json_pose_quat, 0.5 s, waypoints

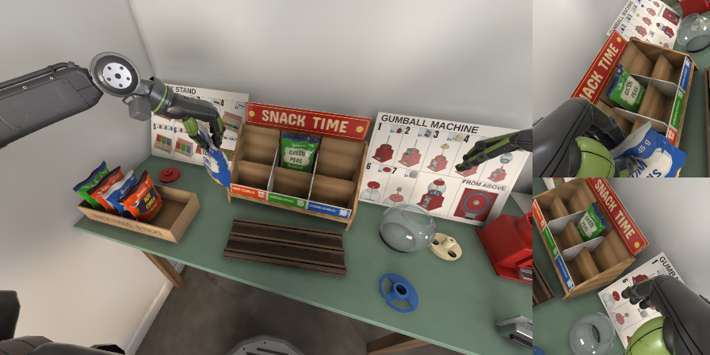R 377 -322 337, 0 1 -100, 89 46 0, 96, tips 15 -12 123, 21 106 124, 4 106 125, -13 107 122, -28 104 102. L 491 209 279, 8 -11 -99, -59 80 -14, 5, tips 17 -35 126, 21 -56 125, 4 -54 125, -12 -58 121, -27 -62 110. Base. Head 9 45. Camera 102 13 582, 70 11 -71, 16 -99 0
{"right": {"position": [0.377, -0.322, 0.337], "rotation": [0.005, -0.522, -0.853, -0.005], "gripper": 0.096, "thumb": [0.015, -0.012, 0.123], "index": [0.021, 0.106, 0.124], "middle": [0.004, 0.106, 0.125], "ring": [-0.013, 0.107, 0.122], "little": [-0.028, 0.104, 0.102]}, "left": {"position": [0.491, 0.209, 0.279], "rotation": [0.021, -0.311, 0.948, -0.065], "gripper": 0.005, "thumb": [0.017, -0.035, 0.126], "index": [0.021, -0.056, 0.125], "middle": [0.004, -0.054, 0.125], "ring": [-0.012, -0.058, 0.121], "little": [-0.027, -0.062, 0.110]}, "base": [0.000, 0.000, 0.000], "head": [0.158, 0.787]}

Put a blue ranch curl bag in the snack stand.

{"right": {"position": [0.378, -0.323, 0.337], "rotation": [0.005, -0.522, -0.853, -0.006]}, "left": {"position": [0.551, 0.019, 0.312], "rotation": [0.041, -0.559, 0.826, -0.056], "gripper": 0.000, "thumb": [0.017, -0.040, 0.125], "index": [0.021, -0.052, 0.125], "middle": [0.005, -0.052, 0.123], "ring": [-0.012, -0.057, 0.121]}}
